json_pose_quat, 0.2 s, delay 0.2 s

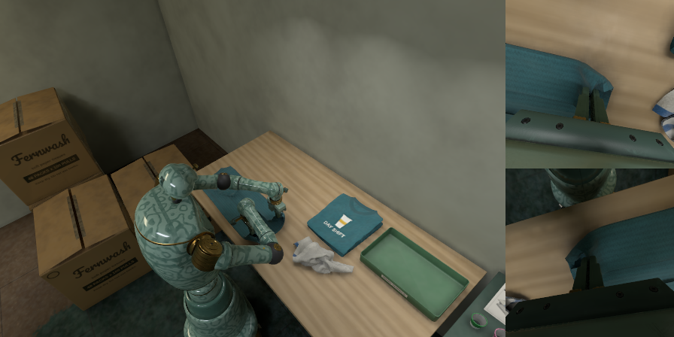R 349 -6 61, -1 0 -100, -5 100 0, 3. L 527 1 59, -1 1 -100, 4 -100 -1, 5. Base. Camera -5 -960 1428, 31 68 -67, 84 -52 -14
{"right": {"position": [0.349, -0.006, 0.061], "rotation": [0.006, 0.023, -1.000, 0.001], "gripper": 0.003}, "left": {"position": [0.527, 0.001, 0.059], "rotation": [0.006, -1.000, -0.021, 0.003], "gripper": 0.005}, "base": [0.000, 0.000, 0.000]}

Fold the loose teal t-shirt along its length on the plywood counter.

{"right": {"position": [0.346, -0.016, 0.050], "gripper": 0.005}, "left": {"position": [0.532, -0.010, 0.047], "rotation": [0.005, -1.000, -0.025, 0.004], "gripper": 0.006}}
